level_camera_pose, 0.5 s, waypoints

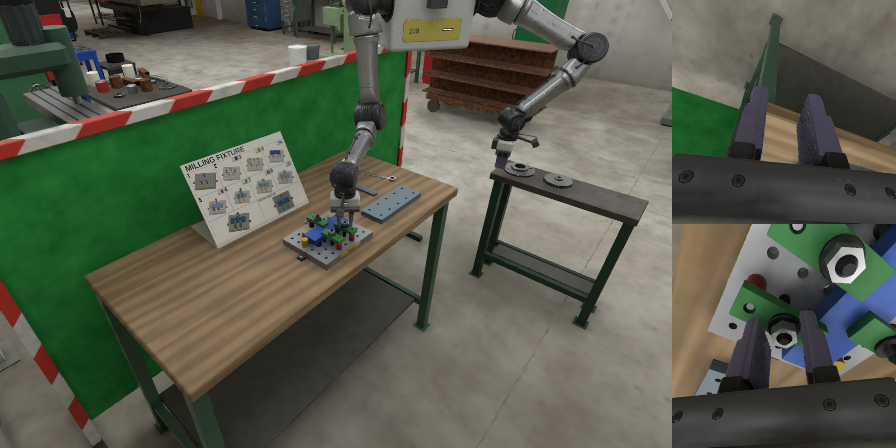R 25 767 1131, 0 100 -1, -100 0 -2, 28. L 635 699 1423, 0 100 0, -45 0 -89, 28. Base. Camera 1739, 0 57 82, 100 1 0
R506692533500600499400500498028 L659675606500600500455500411028 B500500500

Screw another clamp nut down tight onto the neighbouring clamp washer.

R506692533500600500446500416028 L659675606500600499455499411028
